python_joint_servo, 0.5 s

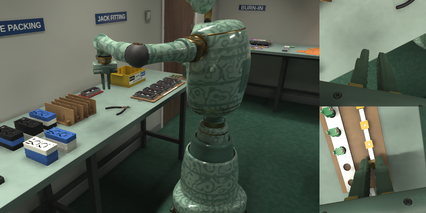R joints 74 91 -94 103 -117 55 5, 403 -524 28, 27 -1 -96, -4 -100 0, 10. L joints 110 75 -99 107 -123 110 -50, 442 410 193, 1 0 -100, -72 -70 -1, 13. Torso joints 302. Base. Camera -357 1397 607, 42 -82 -38, -89 -46 0
right.servo_j([1.288, 1.585, -1.642, 1.797, -2.042, 0.956, 0.090])
right.gripper.move(0.010)
left.servo_j([1.915, 1.316, -1.730, 1.873, -2.141, 1.919, -0.866])
left.gripper.move(0.013)
torso.move(0.302)
base.move(0.000, 0.000, 0.000)

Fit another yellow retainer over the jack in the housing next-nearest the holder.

right.servo_j([1.317, 1.542, -1.560, 1.995, -2.202, 1.239, 0.233])
right.gripper.move(0.000)
left.servo_j([1.914, 1.316, -1.730, 1.872, -2.141, 1.919, -0.866])
